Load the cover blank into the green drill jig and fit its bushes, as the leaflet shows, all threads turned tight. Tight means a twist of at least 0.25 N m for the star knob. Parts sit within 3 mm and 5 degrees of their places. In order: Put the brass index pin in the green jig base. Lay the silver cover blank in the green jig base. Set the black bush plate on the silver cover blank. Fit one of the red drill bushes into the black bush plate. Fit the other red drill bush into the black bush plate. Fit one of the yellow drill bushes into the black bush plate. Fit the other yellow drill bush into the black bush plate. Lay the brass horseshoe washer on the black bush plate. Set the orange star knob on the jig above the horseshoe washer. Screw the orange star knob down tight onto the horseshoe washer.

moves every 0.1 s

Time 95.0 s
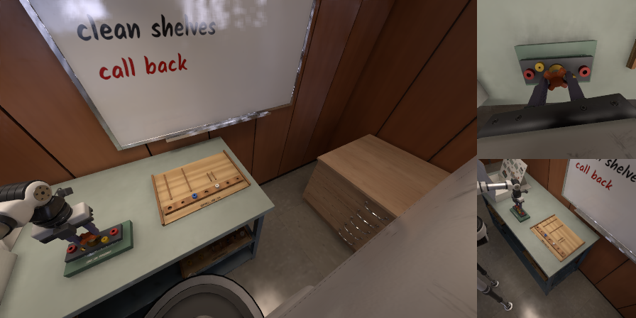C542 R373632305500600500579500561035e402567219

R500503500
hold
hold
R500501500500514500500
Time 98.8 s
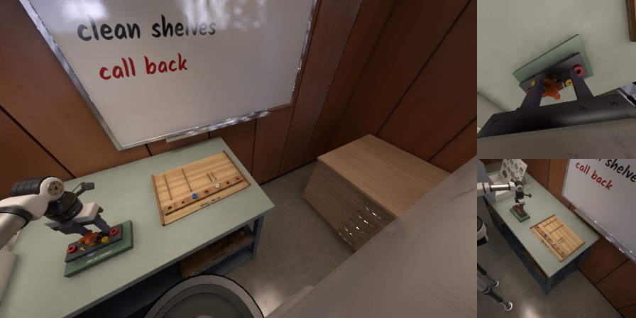C542 R376634311500600500597500523052e401569223

R522500515500494500500
R525500502500494500500
R524500490500494500500
R518500480500494500500
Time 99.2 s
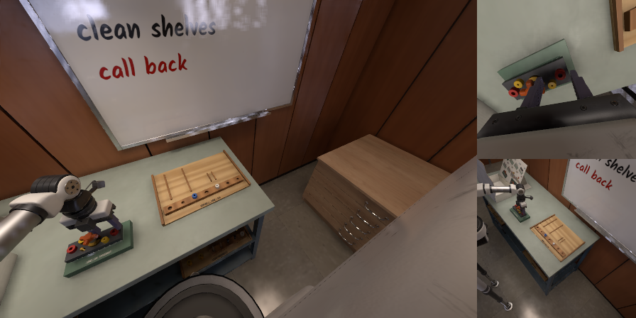C542 R385634312499600500595501530052e401568223

R509500474500494499500
R496500474500494499500
R485500479500494500500
R477501489500493500500
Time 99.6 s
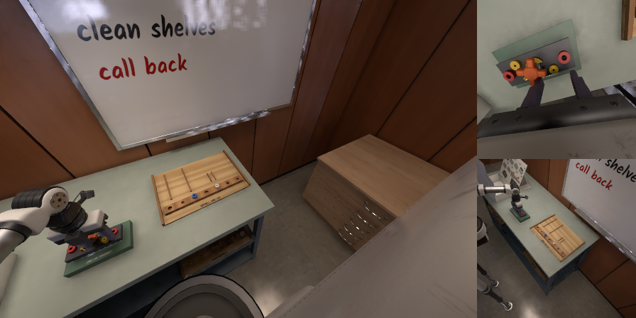C542 R384634302500600500592500538052e404568214

R473501500499493500500
R474501512499494500500
R480500523500494500500
R490500528500494501500
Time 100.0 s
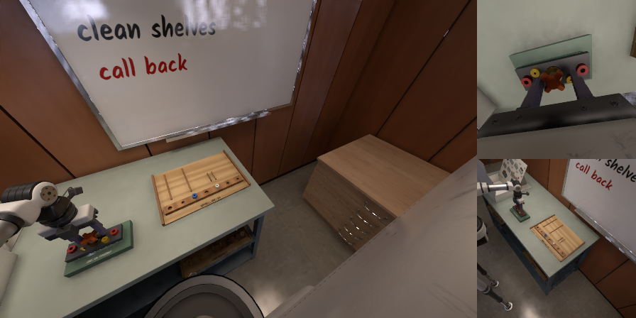C542 R374634308501600500588499548052e402569220

R501500529500494501500
R512500524500494501500
R521500515501494500500
R526500503501494500500
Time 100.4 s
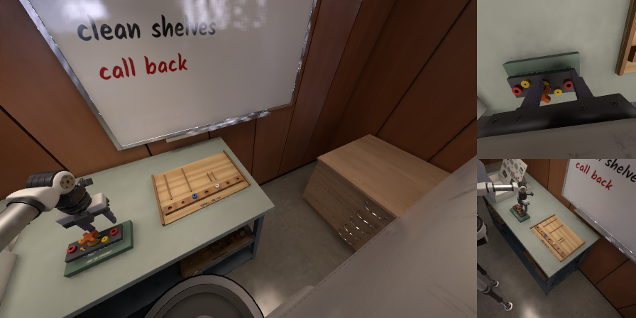C542 R379634316500600500583500556052e400568228

R526500491500494500500
R519500481500494500500
R509500475500494500500e507503473
R497500474500494499500e507502476
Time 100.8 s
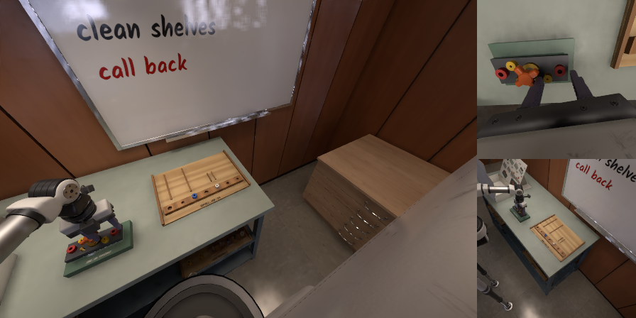C542 R385634308499600500578500563052e402568220

R485501479500494499500e505502484
R477501488500493500500
R472501499499493500500
R472501511499494500500
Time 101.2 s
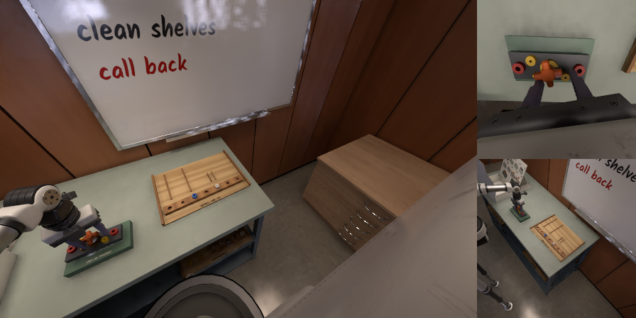C542 R376634305500600500572500570052e402568217

R478500522500494500500
R488500527500494501500
R500500528500494501500
R512500523500494501500
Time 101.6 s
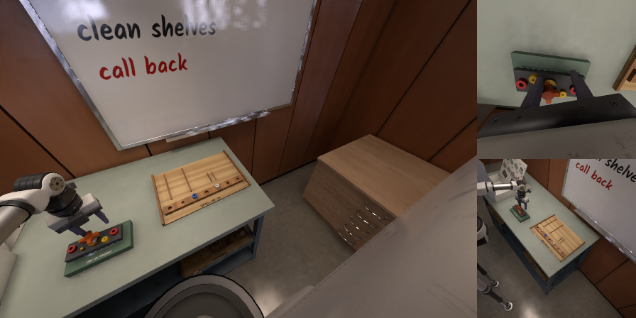C542 R373634315500600500565500576052e400569228

R521500515501494500500
R526500504501494500500
R526500492500494500500
R520500482500494500500
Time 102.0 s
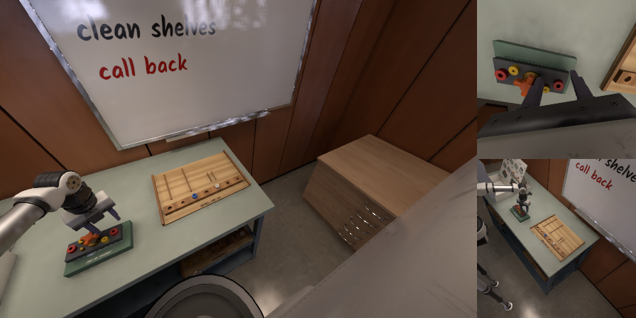C542 R383634315500600500558500581052e400568228

R510500475500494500500
R497500475500494500500
R485500479500493499500
R476500487499493499500
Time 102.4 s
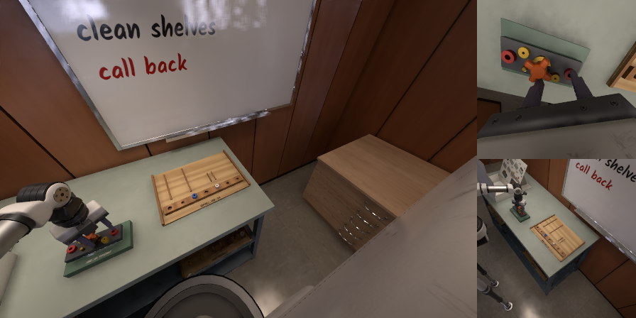C542 R380634306500600501550499586052e402567219

R470500497499494500500
R476501502500496500500
R488501499
R499500496500499501500
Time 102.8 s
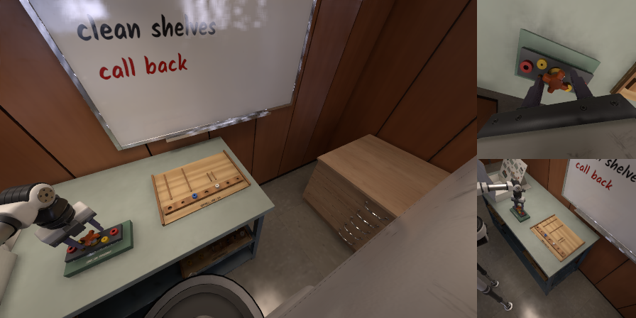C542 R373635305500600500546500589052e402568220

hold
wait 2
R499500500500500500460
R500500500500500500460
R500500500500500500460
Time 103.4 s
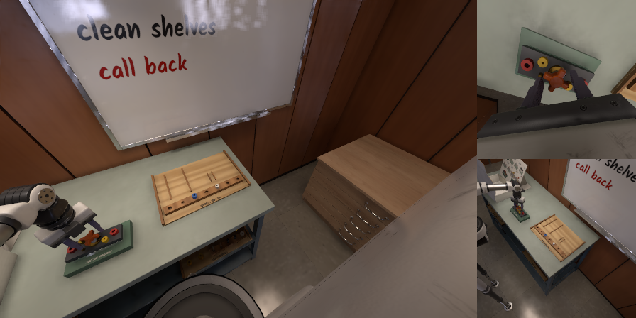C542 R373635305499600500546500589052e402567219

hold
R500500500500500499461
hold
R500500500500503500500
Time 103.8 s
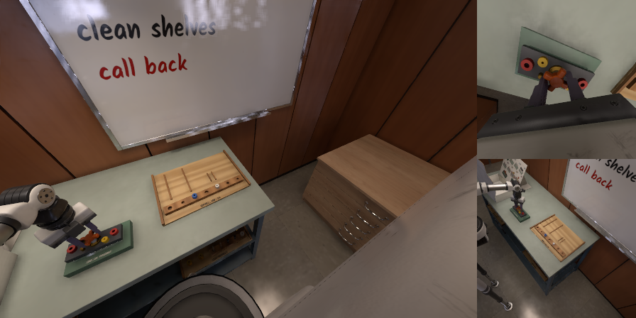C542 R373635305500600500546500589035e402567220

R500500500500519500500
R500500500500537500500e500505499
R500500500500546500500
R500500500500548500500
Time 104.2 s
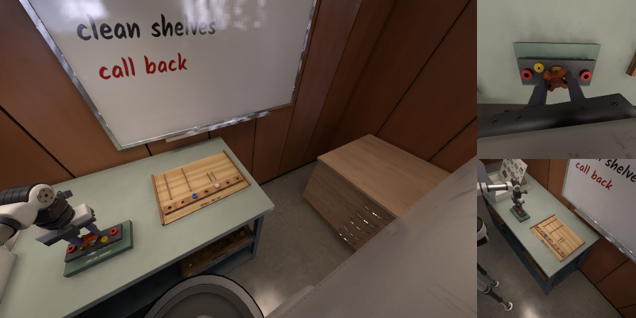C542 R373634305500600500579500561035e402568219

R500500500500549500500
R500500500500549500500
R500500501500548500500
R500500501500545500500
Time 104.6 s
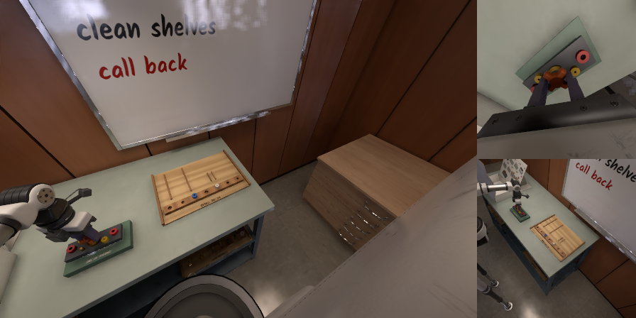C542 R373634305500600500600500497035e402569219

R500500500500530500500
hold
hold
R500500501500502500500
R500500501500502500523
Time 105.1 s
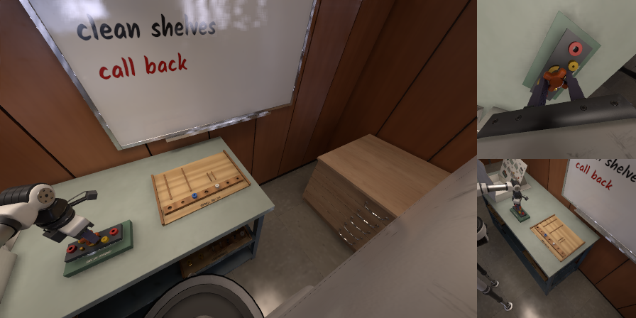C542 R373634305500600500596500472035e402569219

hold
hold
hold
hold
hold
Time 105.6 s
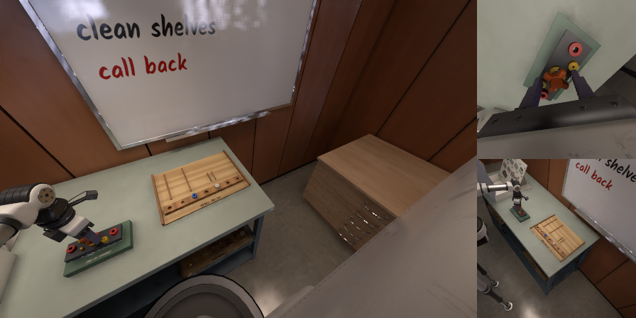C542 R373634305500600500596500471056e402569219

R500499499
R500494499
R500486500
R500473499
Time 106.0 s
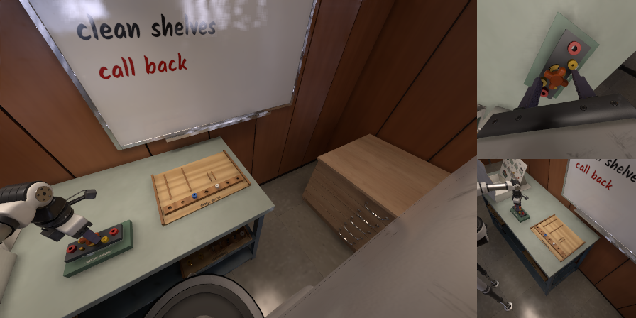C542 R373632305500600500595500470058e402568219

R502463497
R507457488
R513457477e511482477
R519460464
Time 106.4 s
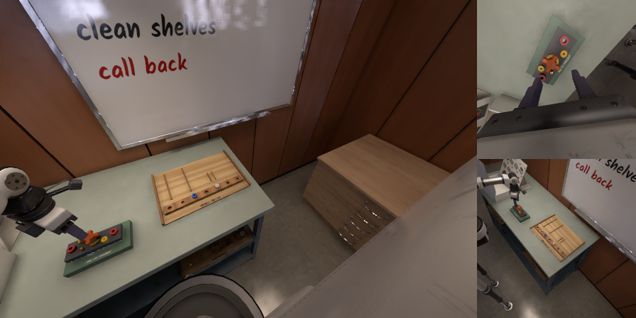C542 R376615300499600500595501470058e405560214

R523467456
R523480457
R520493463
R514502474
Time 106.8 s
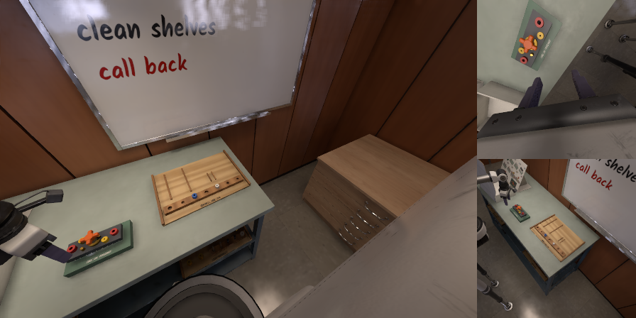C542 R385606283499600500595501470058e414556197

R509504484
R505504492
hold
hold
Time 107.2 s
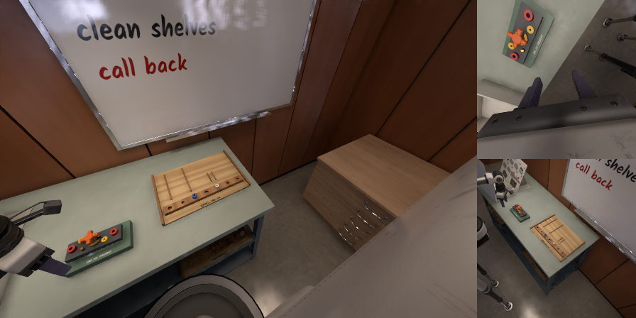C542 R387607278499600500595501470058e417557193

hold
hold
hold
hold
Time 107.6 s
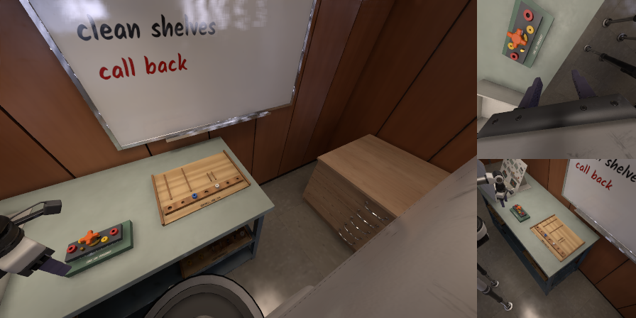C542 R387607278500600500595500470058e417557193

hold
hold
hold
hold
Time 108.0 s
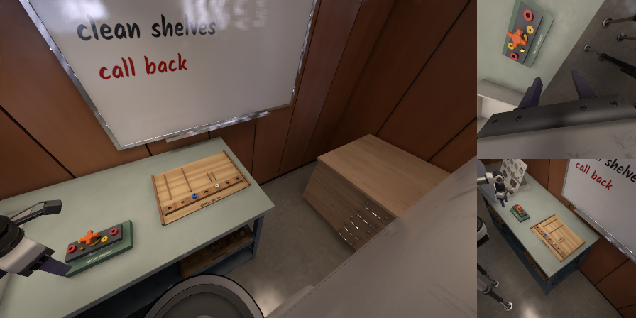C542 R387607278500600500595500470058e417557193

done
